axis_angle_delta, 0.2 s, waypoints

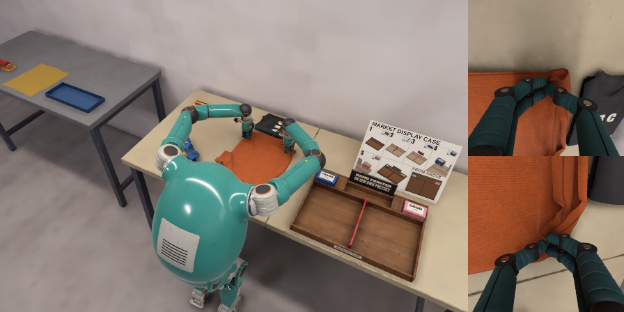R 665 -123 822, 26 0 -97, 97 2 26, 0, tips 0 -6 143, 12 8 145, -12 5 144. L 665 130 822, 26 0 -97, 97 0 26, 0, tips 0 6 142, 12 -7 144, -12 -7 144. Base. Camera -698 -549 2176, 61 35 -71, 49 -87 -1

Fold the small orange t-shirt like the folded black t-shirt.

right position: 0.0 0.0 0.0; thumb: 0.0 0.3 -0.1; index: 0.0 -0.3 -0.1; middle: 0.0 -0.2 0.0
left position: 0.0 0.0 0.0; gripper: 0.0; thumb: 0.0 -0.3 0.0; index: 0.0 0.3 0.0; middle: 0.0 0.2 0.0
base: 0.0 0.0 0.0
